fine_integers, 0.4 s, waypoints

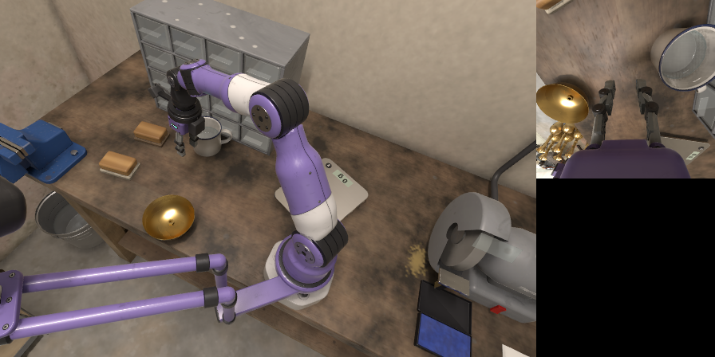R 353 165 981, 7 7 -100, 58 -82 -1, 29. Camera -132 191 1525, 51 -28 -82, -34 -93 11
35327,16488,98058,-29520,-9407,-1420,2911

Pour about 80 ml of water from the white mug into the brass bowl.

39915,13771,98525,-29682,-9095,-1571,2911
